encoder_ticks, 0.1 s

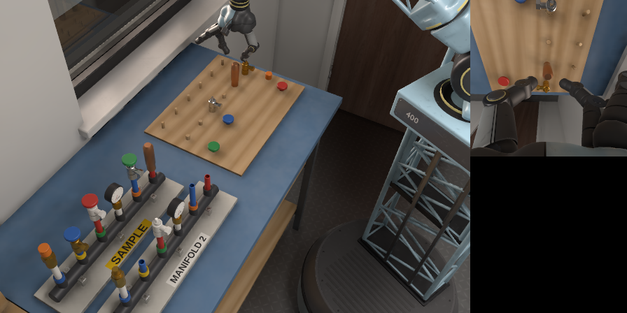R joints 60 51 -23 96 32 37 -36, 227 -699 157, 2 -4 -100, 43 -90 5, 42, tips 0 -34 176, 30 125 157, 0 31 178, -30 124 157. Torso joints 709. Base. Camera 1024 362 1154, -40 -52 -75, -81 59 2
2736,2633,1785,3138,2411,2467,1634,42,0,-34,176,30,125,157,0,31,178,-30,124,157,709,0,0,2048

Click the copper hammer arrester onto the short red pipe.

2745,2647,1794,3135,2416,2450,1627,42,0,-34,176,30,126,156,0,31,178,-30,124,158,709,0,0,2048
